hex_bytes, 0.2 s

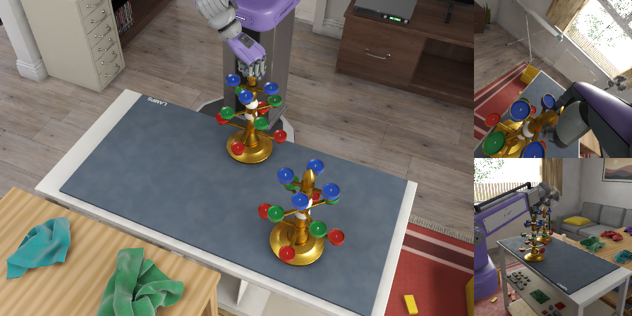R 46 849 1041, 0 100 0, 89 0 -46, 11, tips 15 27 122, 15 68 123, 6 37 86, -9 31 79, -18 32 70. Base. Camera 1163, 0 76 65, 100 0 0

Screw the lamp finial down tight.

80380880680480199AFFF8098AD7CE81974F7DA80E7E77CC8017F77D68097EF7C2800800800
